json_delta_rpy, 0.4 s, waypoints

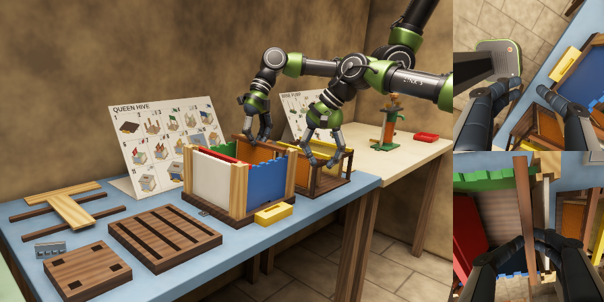R 571 -76 182, -5 -7 -100, -55 -83 8, 11, tips 0 -13 145, 12 14 146, -12 15 146. L 380 51 178, -6 5 -100, 99 -13 -6, 24, tips 0 21 145, 12 -20 147, -12 -20 147. Base. Camera 427 930 455, 22 -93 -29, -97 -24 3

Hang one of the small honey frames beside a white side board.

{"right": {"position": {"x": -0.7, "y": -0.7, "z": -17.6}, "rotation": {"roll": 0.2, "pitch": 0.1, "yaw": 0.0}, "grip": 0.00, "thumb": {"thumb_x": 0.0, "thumb_y": 12.9, "thumb_z": -6.1}, "index": {"index_x": 0.0, "index_y": -11.6, "index_z": -4.6}, "middle": {"middle_x": 0.0, "middle_y": -10.5, "middle_z": -3.8}}, "left": {"position": {"x": -0.4, "y": 0.0, "z": 0.1}, "thumb": {"thumb_x": 0.0, "thumb_y": 0.1, "thumb_z": 0.0}, "index": {"index_x": 0.0, "index_y": -0.6, "index_z": 0.0}, "middle": {"middle_x": 0.0, "middle_y": -0.6, "middle_z": 0.0}}, "base": {"forward": 0.1, "left": 0.0, "turn_left": 0.0}}
